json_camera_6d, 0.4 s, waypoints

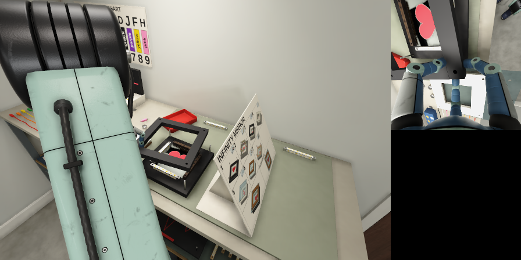R -225 71 675, 27 68 69, -85 50 -15, 34, tips 0 -28 147, 20 12 145, -21 12 145. Base. Camera 1445, 3 -79 -61
{"arm": {"position": [-0.225, 0.071, 0.675], "rotation": [0.445, 0.543, -0.712, -0.853, 0.499, -0.153], "gripper": 0.034, "thumb": [0.000, -0.028, 0.147], "index": [0.020, 0.012, 0.145], "middle": [-0.021, 0.012, 0.145]}, "base": [0.000, 0.000, 0.000]}

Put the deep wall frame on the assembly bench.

{"arm": {"position": [-0.266, 0.065, 0.659], "rotation": [0.818, 0.341, -0.464, -0.550, 0.701, -0.454], "gripper": 0.019, "thumb": [0.000, 0.009, 0.125], "index": [-0.018, -0.012, 0.114], "middle": [0.017, -0.011, 0.114]}, "base": [0.000, 0.000, 0.000]}
